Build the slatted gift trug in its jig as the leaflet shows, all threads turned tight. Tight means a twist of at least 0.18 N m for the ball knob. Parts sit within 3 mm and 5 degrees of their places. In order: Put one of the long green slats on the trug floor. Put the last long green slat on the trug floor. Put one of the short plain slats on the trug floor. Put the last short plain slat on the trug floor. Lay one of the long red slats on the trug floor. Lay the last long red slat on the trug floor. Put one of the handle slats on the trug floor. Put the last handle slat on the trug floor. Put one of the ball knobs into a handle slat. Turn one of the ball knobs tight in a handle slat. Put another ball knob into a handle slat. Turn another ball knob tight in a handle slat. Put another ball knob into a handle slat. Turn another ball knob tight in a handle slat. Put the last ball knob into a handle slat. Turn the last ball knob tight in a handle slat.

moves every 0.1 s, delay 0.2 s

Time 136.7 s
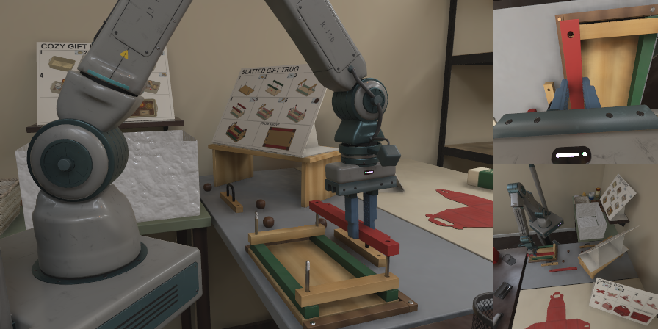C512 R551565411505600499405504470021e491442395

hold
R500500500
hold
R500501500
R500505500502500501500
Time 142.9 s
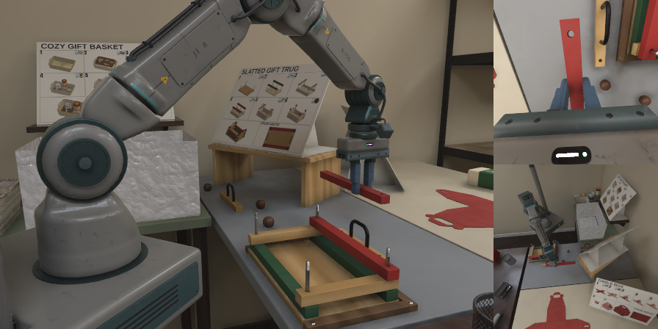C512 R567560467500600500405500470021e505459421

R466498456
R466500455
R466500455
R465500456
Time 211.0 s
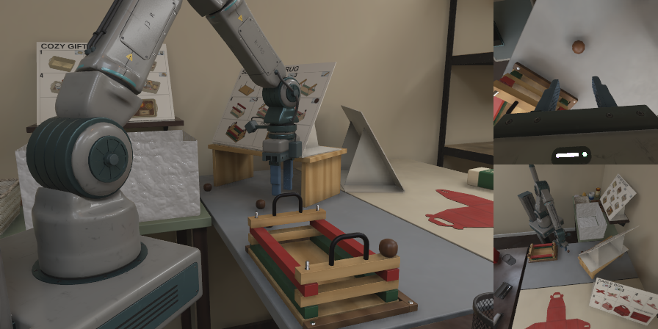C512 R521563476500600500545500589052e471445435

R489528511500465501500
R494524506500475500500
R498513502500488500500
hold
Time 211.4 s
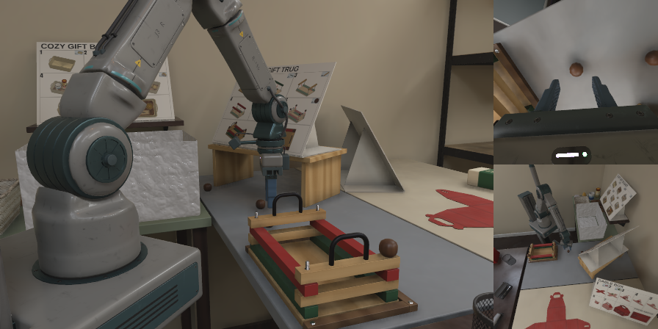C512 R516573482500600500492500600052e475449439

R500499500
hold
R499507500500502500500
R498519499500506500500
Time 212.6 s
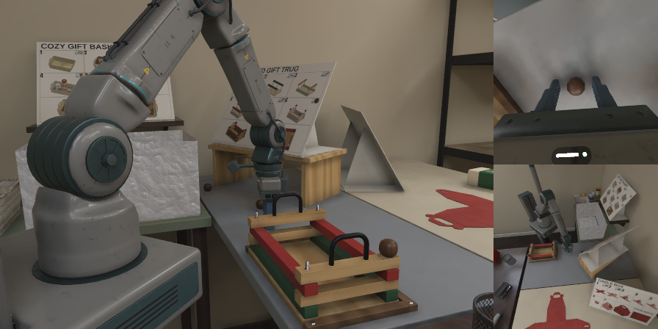C512 R515586482500600500495500600052e480456445

R500500500500500500463
hold
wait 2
R500482500500497500500
R500464500500493500500
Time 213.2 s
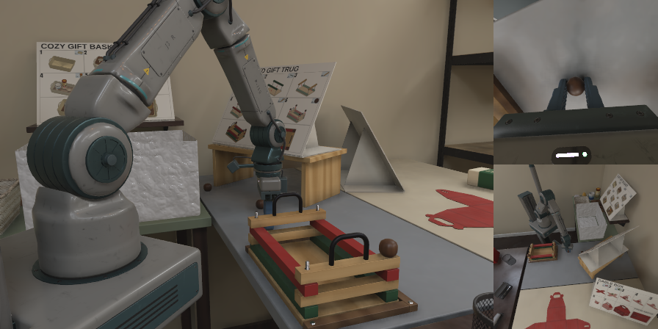C512 R515586482500600500495500600027e480456445

R500450500500485500500
R500447499500477500500
R501445495500471500500
R501447488500469500500
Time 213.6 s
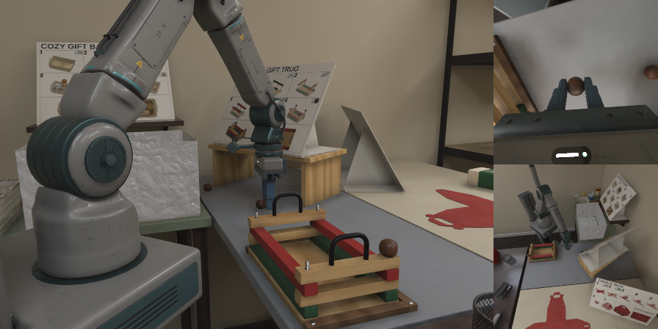C512 R515571482500600500480500598027e476449439

R502458473499466501500
R503471459499464501500
R504485448499462501500
R505494444500460500500
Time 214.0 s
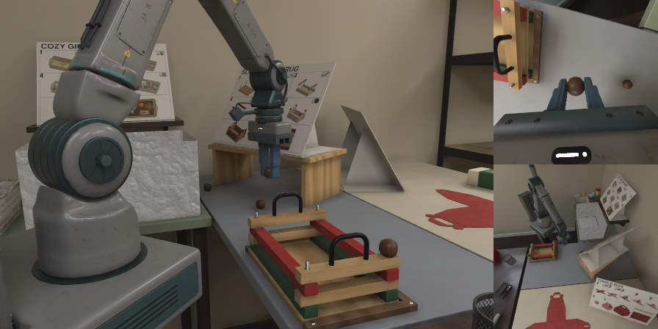C512 R515552475500600500438500578027e471440424

R505500444500459500500
R504501444499458500500
R504501443499457500500
R504501443500457500500
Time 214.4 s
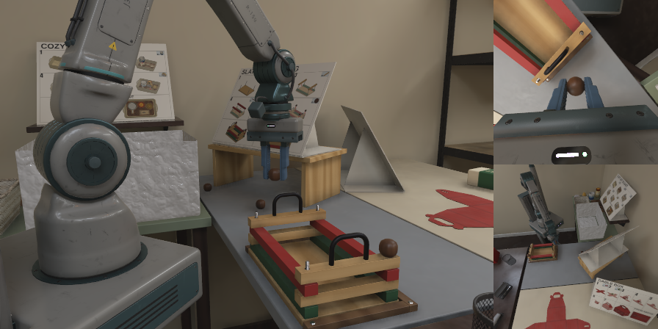C512 R517549452500600501405500532027e467434409

R505501444500458500500
R505501444499459500500
R505500444499460500500
R505501443499461500500
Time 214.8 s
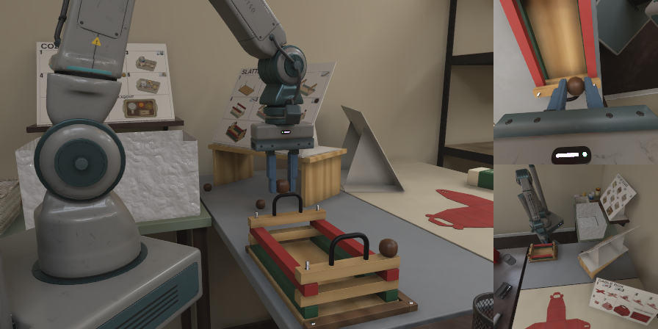C512 R519550429500600501404500473027e463431399

R505501443499463500500
R504502444500464500500
R504504444500467500500
R504508447499471500500
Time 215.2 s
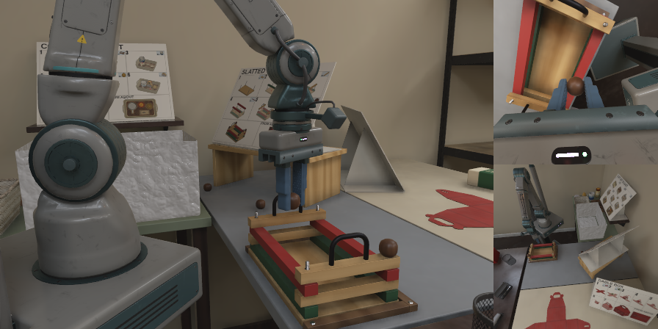C512 R520550405500600500432500427027e459430393

R504514458499477500500
R503518472499483500500
R501513486500491500500
hold
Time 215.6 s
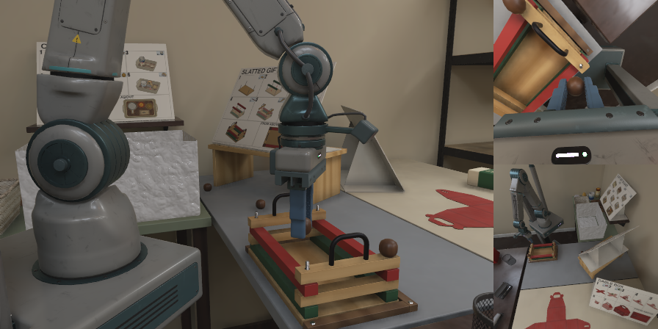C512 R522554386500600500464500407027e462430389

hold
hold
R503507500
R505514499
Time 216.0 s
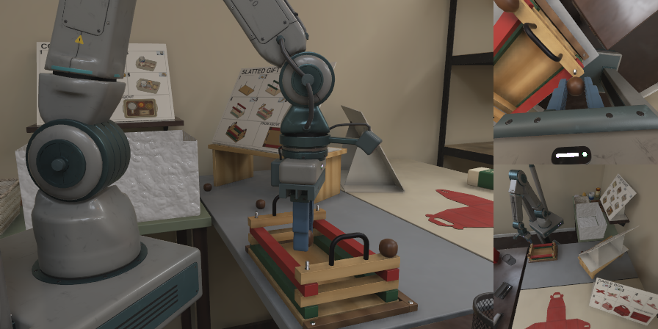C512 R522557383500600500468500405027e465431388

R504514499
R502510500
R500508500
R500507500
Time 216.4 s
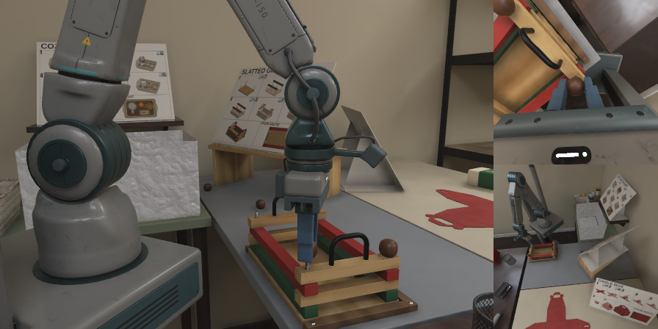C512 R523561383500600500468500405027e470432388

R500505500
hold
hold
hold
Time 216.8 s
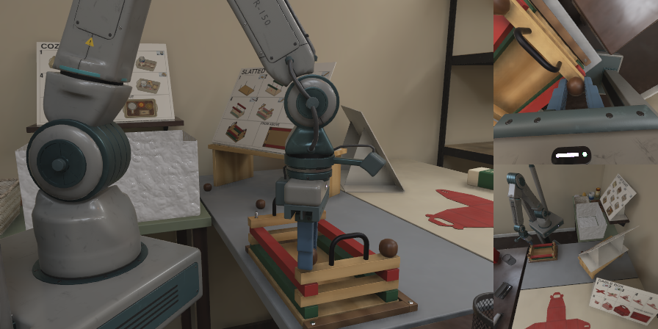C512 R523564383500600500468500405027e473433388

hold
R500501500
R500503500500503500500
R500504500499519500500
R500502500499537500500
R500502500500547500500
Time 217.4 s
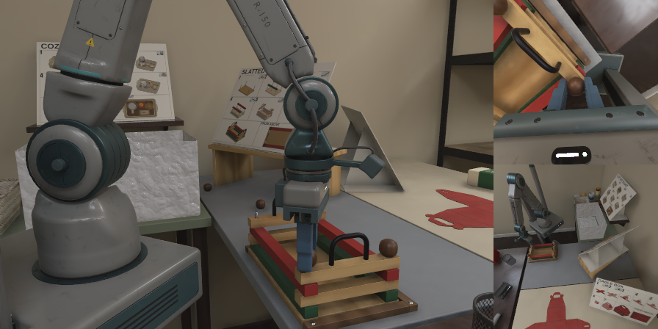C512 R523564383500600500464500407027e473434388

R500501500500549500500
R500501500500550500500
R500501500500550500500
R500500499500550500500
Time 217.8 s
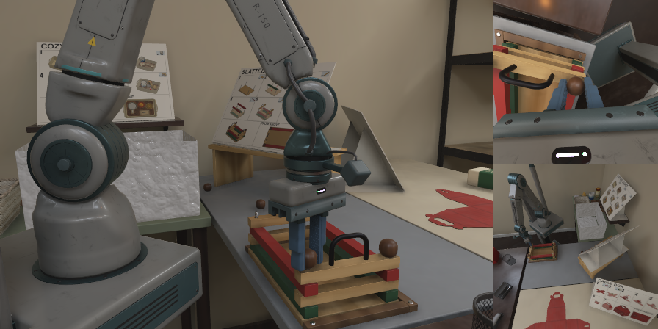C512 R523564383500600500415500447027e474434390

R500501499499549500500
R500501499499549500500
R500500500500549499500
R500500500500550499500
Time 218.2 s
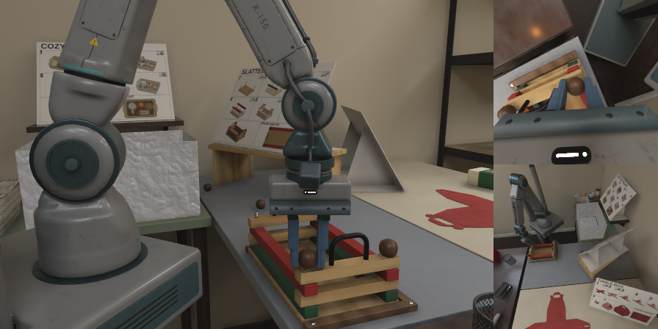C512 R523564383500600500401500514027e474434393

R499501499500550500500
R499501499500549500500
R499501499499549500500
R499501500499549500500
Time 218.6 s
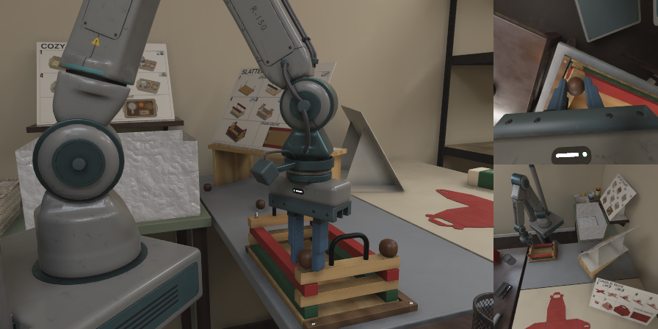C512 R523565383500600501435500576027e475434397

R500501500500549500500
R500501500500549500500
R500501500499549500500
R500500500500549499500
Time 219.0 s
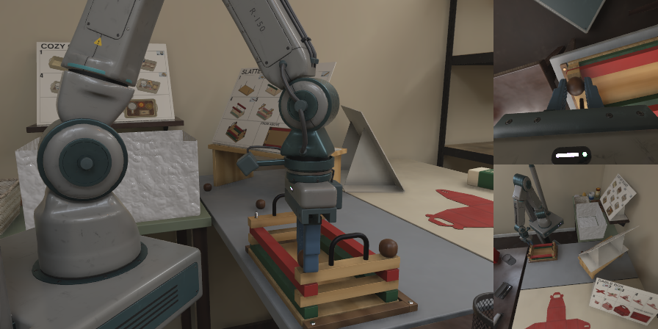C512 R523565383500600500499500600027e475435401

R500500500500549499500
R500501500500549500500
R500501500500549500500
R500501500500549499500
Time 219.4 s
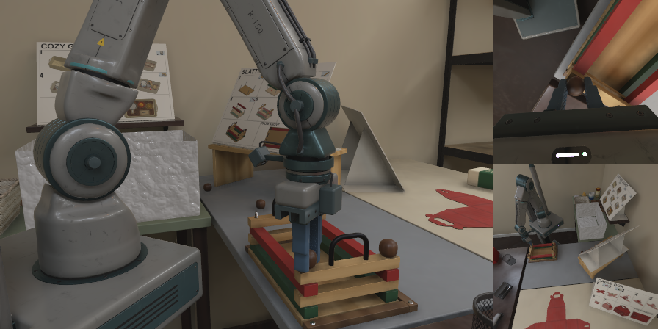C512 R523565383500600500564500577027e476436406

R500501500500548499500
R500500500500548500500
R500500500500549500500
R500501500500549499500
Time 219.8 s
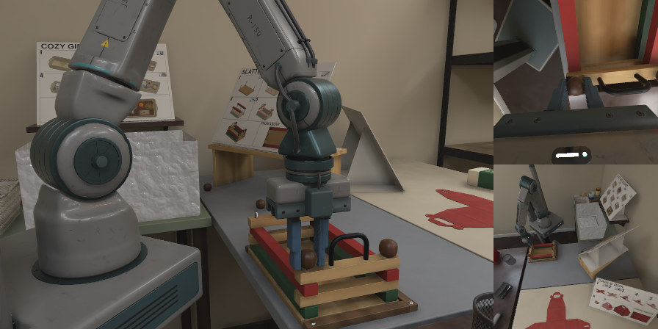C512 R523565383500600500598500518027e477438412

R500501500499549499500
R500501500499549499500
R500500500500549499500
R500501500500549499500
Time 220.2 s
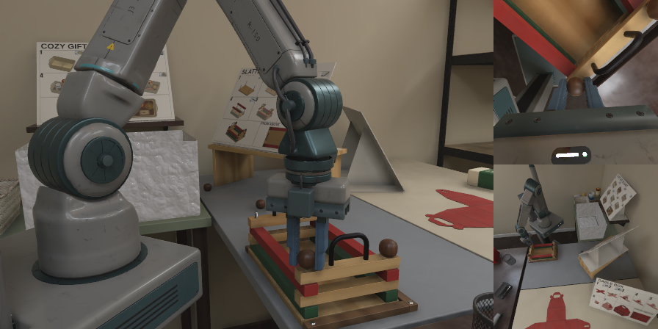C512 R523565383500600500587500450027e478441421

R500501500500547499500
R500500500500533500500
hold
R501500500499503500500
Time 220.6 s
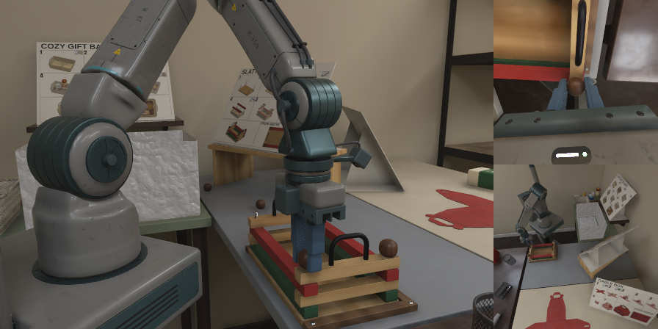C512 R523565383500600501536500407027e480447431

hold
hold
R500500500500500500510
R500500500500496500509
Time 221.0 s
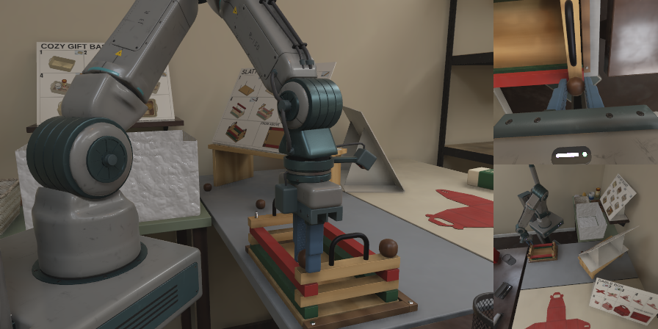C512 R523565383500600500530500405027e481448433

R500500500500476500500
R500500500499454500500
R499500499500441500500
R499500500500439501500
